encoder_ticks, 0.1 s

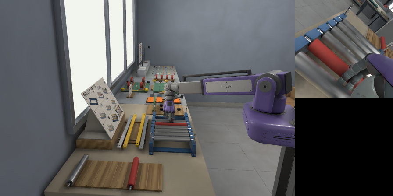R joints 29 77 157 28 -102 -133, 561 -192 59, 3 1 -100, -23 97 1, 33, tips 15 23 122, 24 72 123, 6 69 121, -7 28 65, -17 31 57. Torso joints 700. Base. Camera 325 1148 633, 27 -92 -29, -96 -29 1
2375,2927,157,2372,891,537,33,15,23,122,24,72,123,6,69,121,-7,28,65,-17,31,57,700,0,0,2048

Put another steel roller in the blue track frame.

2374,2931,155,2371,889,539,36,15,23,122,24,70,123,6,77,123,-7,28,65,-16,31,57,700,0,0,2048
